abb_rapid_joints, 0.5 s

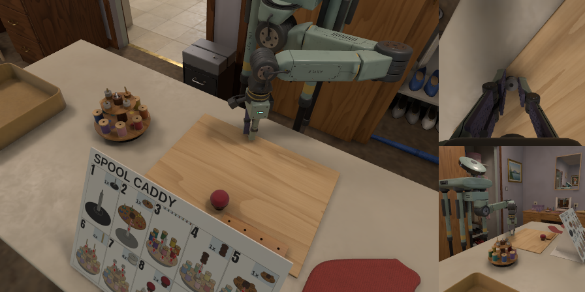R joints -88 96 82 143 80 90 -5, 510 80 32, 0 -1 -100, 77 64 0, 18. Torso joints 592. Base. Camera 1168 325 709, -60 -32 -73, -52 85 5
MoveAbsJ [-87.9,95.8,82.3,142.5,80.4,89.8,-4.9], vmax, fine, tool0;
g_MoveTo 18.1;
Set_torso [591.9];
Set_base [0.0,0.0,0.0];

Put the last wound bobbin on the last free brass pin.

MoveAbsJ [-70.0,102.3,76.8,136.5,72.1,89.9,-18.8], vmax, fine, tool0;
g_MoveTo 9.8;
